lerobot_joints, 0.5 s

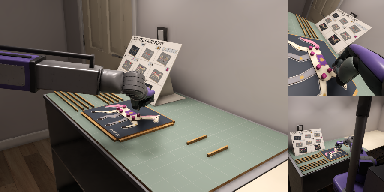R joints 25 83 163 57 -78 -83, 712 -123 63, 13 31 -94, 62 71 32, 0, tips 21 45 80, 18 50 119, 6 36 88, -9 31 78, -20 32 71. Torso joints 697. Base. Camera 324 -1017 452, 39 86 -33, 91 -42 0
{"j1.pos": 25.5, "j2.pos": 83.4, "j3.pos": 163.5, "j4.pos": 56.8, "j5.pos": -78.3, "j6.pos": -83.2, "grip.pos": 0, "thumb_x.pos": 21.3, "thumb_y.pos": 45.2, "thumb_z.pos": 79.7, "index_x.pos": 17.9, "index_y.pos": 49.8, "index_z.pos": 119.3, "middle_x.pos": 5.8, "middle_y.pos": 36.4, "middle_z.pos": 87.6, "ring_x.pos": -8.8, "ring_y.pos": 31.2, "ring_z.pos": 78.1, "little_x.pos": -19.6, "little_y.pos": 32.3, "little_z.pos": 70.6, "t1.pos": 697.5, "forward.pos": 0.0, "left.pos": 0.0, "turn_left.pos": 0.0}

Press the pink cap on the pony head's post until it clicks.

{"j1.pos": 25.4, "j2.pos": 81.4, "j3.pos": 165.9, "j4.pos": 57.1, "j5.pos": -77.1, "j6.pos": -84.8, "grip.pos": 0, "thumb_x.pos": 20.6, "thumb_y.pos": 45.3, "thumb_z.pos": 79.7, "index_x.pos": 17.9, "index_y.pos": 49.4, "index_z.pos": 119.6, "middle_x.pos": 6.2, "middle_y.pos": 36.1, "middle_z.pos": 87.2, "ring_x.pos": -8.9, "ring_y.pos": 31.1, "ring_z.pos": 77.9, "little_x.pos": -19.0, "little_y.pos": 32.2, "little_z.pos": 70.7, "t1.pos": 697.5, "forward.pos": 0.0, "left.pos": 0.0, "turn_left.pos": 0.0}
